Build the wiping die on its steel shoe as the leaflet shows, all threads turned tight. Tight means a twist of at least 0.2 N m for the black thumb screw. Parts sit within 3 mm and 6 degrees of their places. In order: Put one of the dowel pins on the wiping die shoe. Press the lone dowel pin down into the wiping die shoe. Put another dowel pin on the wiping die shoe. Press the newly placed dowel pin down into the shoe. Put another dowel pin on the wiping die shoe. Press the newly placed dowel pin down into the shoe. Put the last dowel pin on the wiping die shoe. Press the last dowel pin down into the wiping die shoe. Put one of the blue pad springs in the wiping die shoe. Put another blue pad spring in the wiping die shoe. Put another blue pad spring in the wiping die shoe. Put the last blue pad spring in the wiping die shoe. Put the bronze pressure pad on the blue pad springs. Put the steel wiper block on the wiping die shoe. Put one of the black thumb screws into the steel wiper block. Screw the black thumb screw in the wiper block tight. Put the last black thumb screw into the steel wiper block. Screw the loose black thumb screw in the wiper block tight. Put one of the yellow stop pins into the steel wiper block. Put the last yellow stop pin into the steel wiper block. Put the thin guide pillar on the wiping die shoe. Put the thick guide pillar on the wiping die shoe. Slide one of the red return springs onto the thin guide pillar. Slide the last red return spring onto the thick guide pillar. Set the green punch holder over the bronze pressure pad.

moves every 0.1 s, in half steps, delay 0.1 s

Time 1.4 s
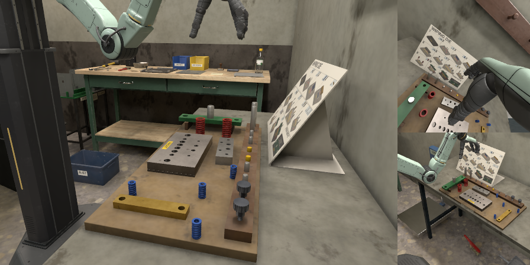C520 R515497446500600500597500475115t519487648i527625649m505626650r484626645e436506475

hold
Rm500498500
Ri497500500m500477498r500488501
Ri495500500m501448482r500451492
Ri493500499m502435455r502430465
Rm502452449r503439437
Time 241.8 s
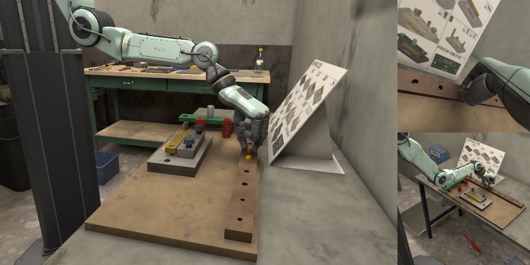C520 R538569414503600498584496446000t519543648i522569650m508553586r487548576e427495448

Rm500500496r500500497
R500496500m500500496r500501497
R500492500m500500496r500501497
R500484500
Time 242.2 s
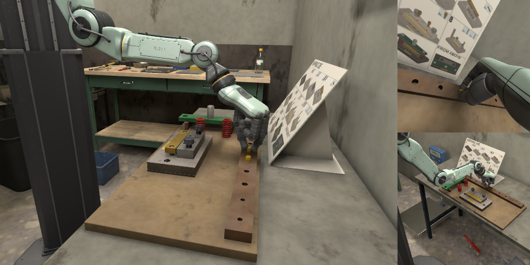C520 R538568414503600498584496446000t519543649i522569650m508553580r487549572e426495448

R500480500m500500497r500501497
R500478500
R500476500m500501498r500501498
R483470497502494499500
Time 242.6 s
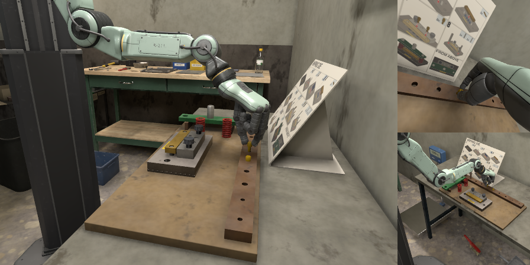C520 R538564414503600498584496446000t519543649i522569650m508553577r487550569e426496448

R457464493502486499500t502511496m500501499r500501499
R428468491500476500500
R409476489501470502500
R402484488501466502500
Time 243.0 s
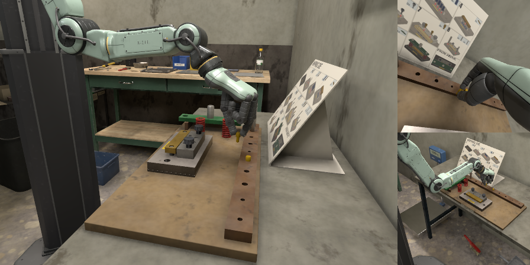C520 R527557413504600498591496458000t520543648i522570650m508554576r487551568e416501449

R402486488500466500500
R402488488501466502500
R404490487501466502500
R418498489501472502500
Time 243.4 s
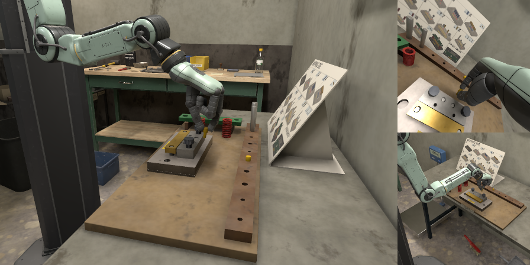C520 R505553410504600499598496482000t520543648i522570651m508554576r487551568e398506450

R439512493501480502500
R467514495501488502500
R490508498
hold
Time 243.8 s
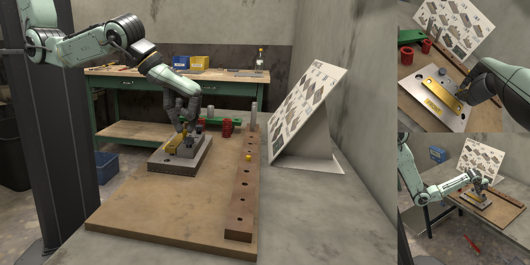C520 R494555409504600500600496495000t520543648i522570651m508554576r487551568e390508452

hold
R498500501501500497500
R497502499502500495500
R497502497502500495500
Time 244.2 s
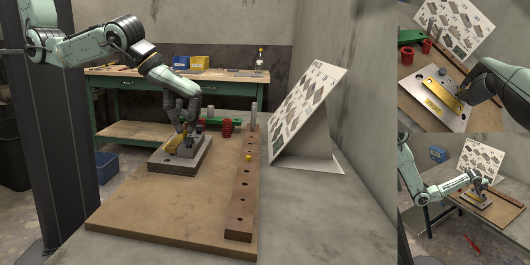C520 R494555409506600500600494495000t520543648i522570651m508554576r487551568e389508452

R497502499502500495500
R499504498502500495500
R499504498502500495500
R498502501502500495500
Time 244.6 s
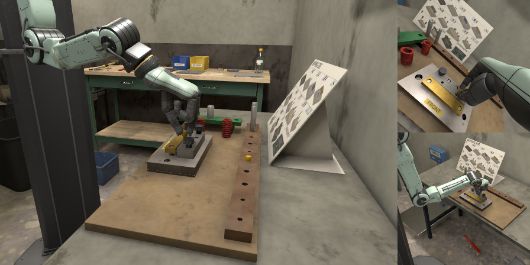C520 R494556408510600502599491495000t520543648i522570651m508554576r487551568e388508453

R497502499499500494500
R499502498499500494500
R500504500502500495500
R500508500
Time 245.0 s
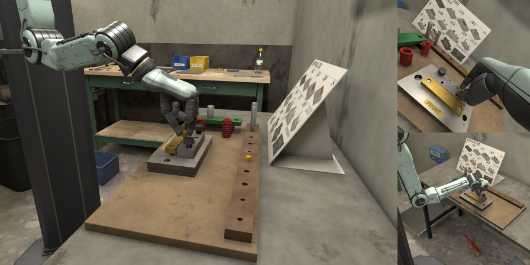C520 R494556408513599502599487495000t520543648i522570651m508554576r487551568e386508454

R500512500
R500518500
R498522501
R500514500
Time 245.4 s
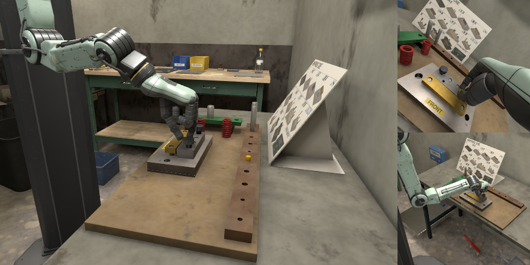C520 R494560408514599503599486495000t520544648i522570651m508554576r487551568e386508454

R500504500
hold
Rt502509497i502488495
Rt501507498i501491497
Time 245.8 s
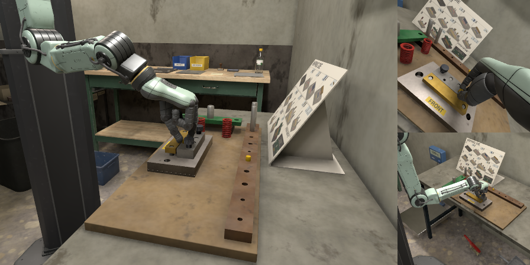C520 R494561408514599503599486495000t520544648i522570650m508554576r487551568e386508454

Rt500502499i500497499
R500498500t499500500i500501500
R500484500t500499500i500501500
R504470498i500501500
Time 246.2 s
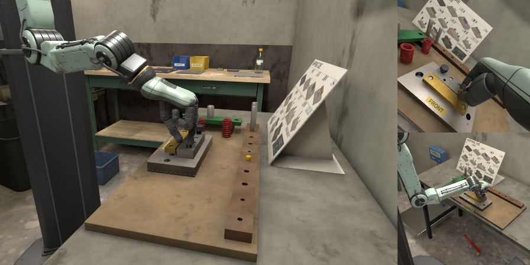C520 R494560408514599503599486495002t519542648i522571650m508554576r487551568e386508454

R528460494499504503500t501499500i500501500
R554460488500508504500t500498500i499502500m500499502r500499502
R578480484498510505500t500494500i499505500m500501505r500498506
R593504481499510507500m500500506r500499506
